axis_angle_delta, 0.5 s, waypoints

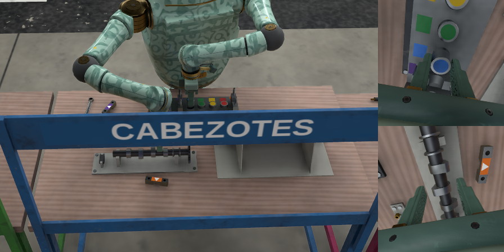R 497 -275 112, -1 0 -100, 96 -28 -1, 48. L 317 -98 113, 0 1 -100, 96 -28 0, 29. Base. Camera 1639 -571 1359, -67 24 -70, 32 95 1

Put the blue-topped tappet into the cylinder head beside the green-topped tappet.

right position: 0.0 0.0 0.0; rotation: 0.20 -0.97 0.11 0.1
left position: 0.0 -0.1 -0.7; rotation: -0.83 -0.55 -0.04 0.2; gripper: 2.5
base: 0.0 0.0 0.0
